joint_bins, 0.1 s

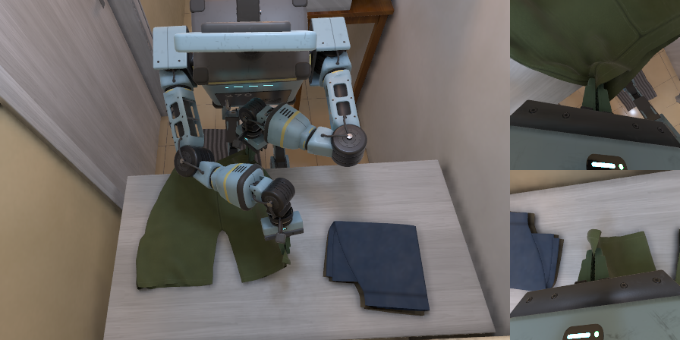R joints 98 -6 -59 67 34 -91 48, 643 73 148, 48 9 -87, 16 -99 -1, 4. L joints 117 7 -97 133 70 -89 78, 290 -22 96, 22 -9 -97, -75 -66 -10, 2. Torso joints 389. Base. Camera 896 7 1153, -46 -1 -89, 4 100 -3

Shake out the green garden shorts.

129 132 131 133 131 125 128 2 129 127 131 125 132 130 115 0 128 128 128 128
